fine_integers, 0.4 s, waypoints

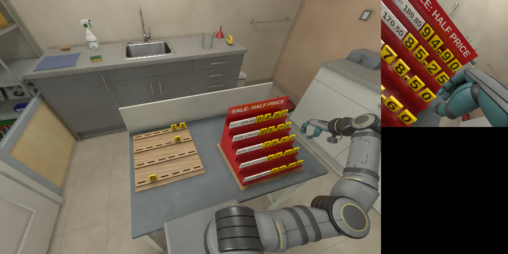R 308 -503 210, 11 -4 -99, 99 0 11, 17, tips 13 25 105, 18 54 105, 3 54 105. Base. Head -17 46. Camera 16 134 732, 67 -20 -72, -28 -96 0
30828,-50292,21013,21462,21426,766,1672,1284,2479,10467,1818,5407,10536,306,5415,10537,0,0,0,-2884,7991

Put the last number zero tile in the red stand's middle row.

27871,-50282,22550,21450,21439,828,4162,1280,1028,10468,1818,6863,10536,306,6872,10537,1,-12,-1,-2897,7992
